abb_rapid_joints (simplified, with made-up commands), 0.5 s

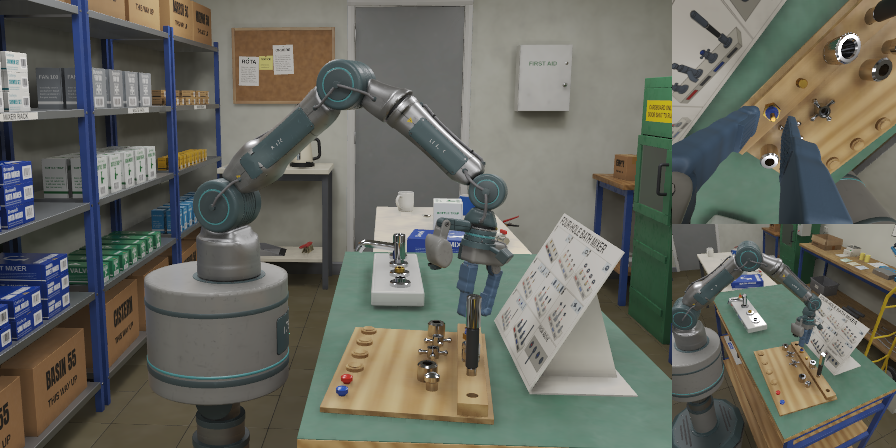R joints 19 42 88 -8 57 -129, 572 -219 95, -16 -7 -98, -89 -42 18, 31. Torso joints 175. Base. Camera 395 -1672 528, -6 98 -17, 100 6 0
MoveAbsJ [19.1,42.2,88.4,-8.4,56.9,-129.0], v10, fine, tool0;
g_MoveTo 31.4;
Set_torso [174.5];
Set_base [0.0,0.0,0.0];

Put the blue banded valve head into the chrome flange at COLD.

MoveAbsJ [19.4,45.6,89.8,-8.8,51.9,-128.7], v100, fine, tool0;
Set_base [0.1,0.0,0.0];
